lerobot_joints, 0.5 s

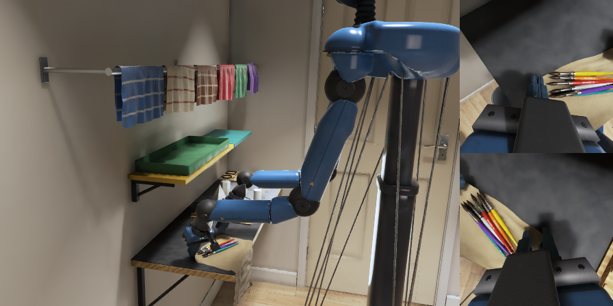R joints -14 2 88 9 -63 -20, 522 -73 802, 39 24 -89, 52 -85 0, 26. L joints 0 9 75 23 -64 -50, 570 139 791, 37 -35 -86, -69 -72 0, 2. Torso joints 738. Base. Camera 106 1441 1468, 24 -95 -22, -97 -25 2
{"right_j1.pos": -13.9, "right_j2.pos": 1.6, "right_j3.pos": 87.7, "right_j4.pos": 9.1, "right_j5.pos": -63.2, "right_j6.pos": -19.6, "right_grip.pos": 28, "left_j1.pos": 0.0, "left_j2.pos": 9.4, "left_j3.pos": 75.3, "left_j4.pos": 22.8, "left_j5.pos": -63.7, "left_j6.pos": -50.4, "left_grip.pos": 2, "t1.pos": 737.6, "forward.pos": 0.0, "left.pos": 0.0, "turn_left.pos": 0.0}

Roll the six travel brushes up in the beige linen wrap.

{"right_j1.pos": -12.6, "right_j2.pos": 1.3, "right_j3.pos": 85.0, "right_j4.pos": 13.1, "right_j5.pos": -58.7, "right_j6.pos": -26.2, "right_grip.pos": 31, "left_j1.pos": 0.0, "left_j2.pos": 9.4, "left_j3.pos": 75.2, "left_j4.pos": 22.8, "left_j5.pos": -63.7, "left_j6.pos": -50.4, "left_grip.pos": 1, "t1.pos": 737.6, "forward.pos": 0.0, "left.pos": 0.0, "turn_left.pos": 0.0}
